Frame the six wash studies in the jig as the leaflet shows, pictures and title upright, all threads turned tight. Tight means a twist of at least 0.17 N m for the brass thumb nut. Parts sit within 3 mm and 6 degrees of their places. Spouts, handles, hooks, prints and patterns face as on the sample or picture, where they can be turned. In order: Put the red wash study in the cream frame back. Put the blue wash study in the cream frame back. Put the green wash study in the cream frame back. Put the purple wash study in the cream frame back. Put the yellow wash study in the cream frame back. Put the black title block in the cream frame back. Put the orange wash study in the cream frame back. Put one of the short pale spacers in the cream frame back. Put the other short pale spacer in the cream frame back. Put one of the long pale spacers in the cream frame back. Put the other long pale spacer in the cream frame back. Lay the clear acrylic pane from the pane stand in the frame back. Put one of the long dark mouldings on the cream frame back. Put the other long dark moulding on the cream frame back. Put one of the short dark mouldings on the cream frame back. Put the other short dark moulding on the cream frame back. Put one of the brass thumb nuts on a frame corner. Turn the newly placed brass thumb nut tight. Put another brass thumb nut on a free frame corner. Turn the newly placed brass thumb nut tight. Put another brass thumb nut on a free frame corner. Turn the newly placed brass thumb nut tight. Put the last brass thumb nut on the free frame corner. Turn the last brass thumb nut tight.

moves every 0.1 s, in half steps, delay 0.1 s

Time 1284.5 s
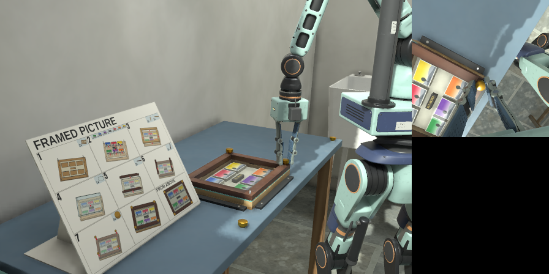C516 R565609576499600500597501525022e598458573

hold
hold
R500502498500500500479
hold
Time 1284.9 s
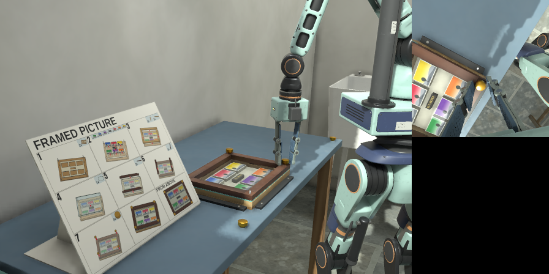C516 R565609576499600500597501525032e598458573

hold
hold
hold
hold
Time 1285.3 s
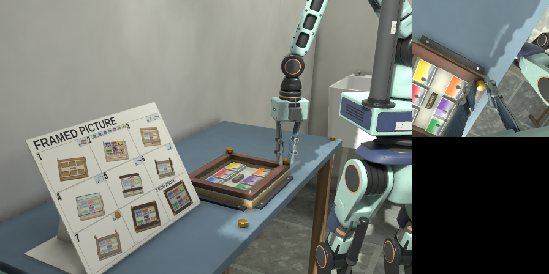C516 R565609576499600501597501525022e598458573

R500500500
hold
hold
R500500500500500500510
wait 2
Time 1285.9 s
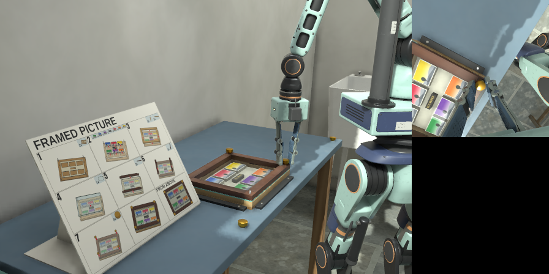C516 R565609576499600501597501525032e599458573

hold
R500502500500500500490
R500502500500500500479
hold
hold
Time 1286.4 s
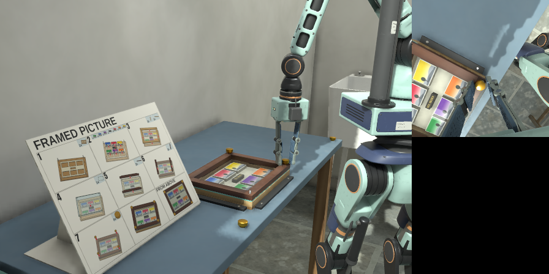C516 R565609576499600500597501525023e598458573

hold
hold
hold
hold
R500500500500500500510
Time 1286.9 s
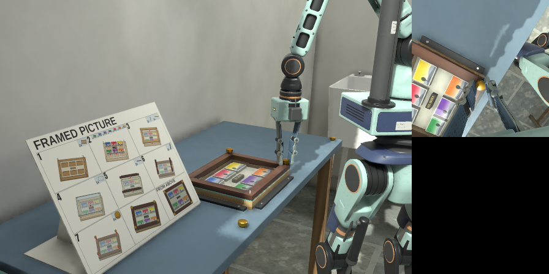C516 R565609576499600500597501525022e598458573

hold
hold
hold
R500502500500500500479
